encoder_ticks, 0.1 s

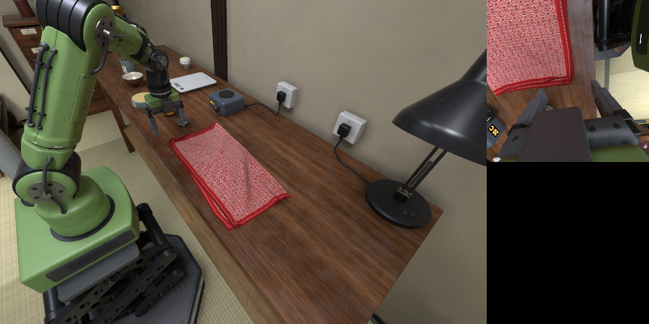R joints 13 28 57 113 34 46 105, 344 140 853, 0 0 -100, -100 0 0, 88. Torso joints 58. Camera 132 -516 1295, 47 56 -68, 78 -62 3
2193,2363,2692,3330,2434,2568,3240,88,58

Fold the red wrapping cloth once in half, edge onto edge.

2197,2367,2689,3337,2432,2559,3238,48,58
